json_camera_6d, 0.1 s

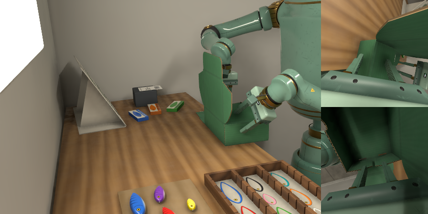R 244 -18 1360, 3 96 28, -99 7 -15, 43. L 269 45 1136, -49 53 70, -17 -84 51, 63. Base. Camera 466, -7 -96 -28
{"right": {"position": [0.244, -0.018, 1.360], "rotation": [0.168, 0.274, -0.947, -0.985, 0.073, -0.153], "gripper": 0.043}, "left": {"position": [0.269, 0.045, 1.136], "rotation": [-0.857, -0.129, -0.498, -0.171, -0.841, 0.513], "gripper": 0.063}, "base": [0.000, 0.000, 0.000]}

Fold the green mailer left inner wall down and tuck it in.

{"right": {"position": [0.244, -0.011, 1.363], "rotation": [0.166, 0.273, -0.948, -0.986, 0.074, -0.152], "gripper": 0.044}, "left": {"position": [0.267, 0.045, 1.145], "rotation": [-0.860, -0.137, -0.491, -0.175, -0.825, 0.537], "gripper": 0.064}, "base": [0.000, 0.000, 0.000]}
